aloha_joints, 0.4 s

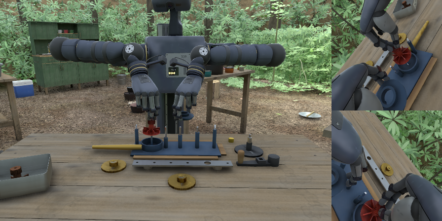R joints 103 57 -100 119 67 -62 54, 527 -186 122, 1 1 -100, 97 26 1, 3, tips 15 37 125, 23 56 125, 6 56 125, -10 40 66, -21 39 60. L joints 92 20 -89 108 -117 67 -126, 488 -66 108, -1 0 -100, -77 64 0, 68, tips 15 -5 125, 24 -88 126, 6 -88 126, -10 -43 56, -22 -42 51. Torso joints 587. Base. Camera 1305 -274 360, -95 17 -27, 18 98 -1
[1.600, 0.355, -1.552, 1.887, -2.039, 1.175, -2.198, 0.71, 0.015, -0.005, 0.125, 0.024, -0.088, 0.126, 0.006, -0.088, 0.126, -0.010, -0.043, 0.056, -0.022, -0.042, 0.051, 1.804, 0.992, -1.754, 2.074, 1.176, -1.090, 0.946, 0.03, 0.015, 0.037, 0.125, 0.023, 0.056, 0.125, 0.006, 0.056, 0.125, -0.010, 0.040, 0.066, -0.021, 0.039, 0.060, 0.587, 0.000, 0.000, 0.000]

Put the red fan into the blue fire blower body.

[1.600, 0.353, -1.552, 1.880, -2.036, 1.173, -2.203, 0.55, 0.015, -0.015, 0.125, 0.023, -0.083, 0.126, 0.006, -0.085, 0.125, -0.010, -0.044, 0.055, -0.022, -0.042, 0.051, 1.707, 0.989, -1.786, 2.072, 1.057, -1.032, 0.993, 0.04, 0.015, 0.037, 0.125, 0.024, 0.056, 0.125, 0.007, 0.056, 0.126, -0.010, 0.040, 0.067, -0.021, 0.039, 0.060, 0.587, 0.000, 0.000, 0.000]
